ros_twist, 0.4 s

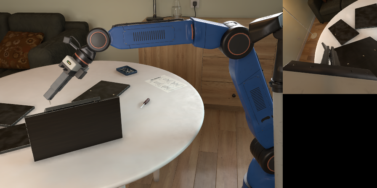R 622 763 979, 18 71 -68, 67 -59 -45, 7. Camera -438 980 1457, 79 -45 -43, -51 -86 -4

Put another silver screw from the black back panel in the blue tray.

twist: {linear: {x: 0.100, y: -0.083, z: 0.029}, angular: {x: -0.04, y: 0.02, z: -0.12}}
gripper: {position: 0.007}
